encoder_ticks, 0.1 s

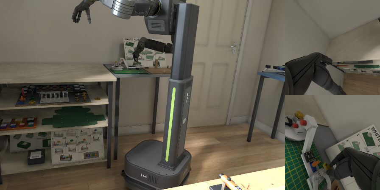R joints -4 29 -8 110 -2 -75 35, 451 -337 883, -5 -18 -98, 94 -35 2, 1, tips 13 29 105, 14 49 105, 5 38 53, -8 36 47, -19 35 43. L joints -61 74 80 131 80 -76 26, 380 402 1196, 0 0 -100, -100 0 0, 81, tips 13 10 103, 18 -89 104, 3 -90 105, -11 -90 102, -24 -88 86. Torso joints 846. Base. Camera -635 1472 1205, 46 -84 -29, -86 -50 6
2002,2373,1957,3298,2021,1200,2446,1,13,29,105,14,49,105,5,38,53,-8,36,47,-19,35,43,1355,2895,2964,3538,2961,1186,2348,81,13,10,103,18,-89,104,3,-90,105,-11,-90,102,-24,-88,86,846,0,0,2048

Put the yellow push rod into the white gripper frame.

2028,2357,1936,3261,2011,1222,2443,0,14,40,101,15,39,102,5,38,53,-8,36,48,-18,35,43,1355,2893,2964,3539,2962,1186,2348,81,13,10,103,18,-89,104,3,-90,105,-11,-90,102,-24,-88,86,846,0,0,2048
